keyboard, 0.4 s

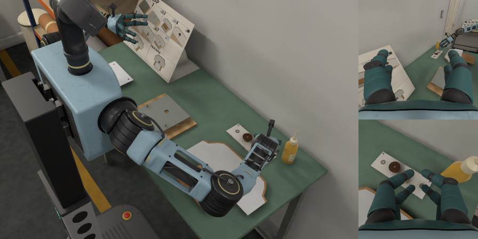R 324 1078 890, 26 71 65, 93 0 -36, 13, tips 19 -15 131, 19 14 131, -19 15 131, -19 -15 131. L -170 864 1334, 95 7 -29, -30 4 -95, 112, tips 19 66 131, 19 -66 131, -19 -66 131, -19 66 131. Base. Camera 2004, 0 73 69, 100 0 0

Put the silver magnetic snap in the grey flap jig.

R> d2 s5 e16 x1
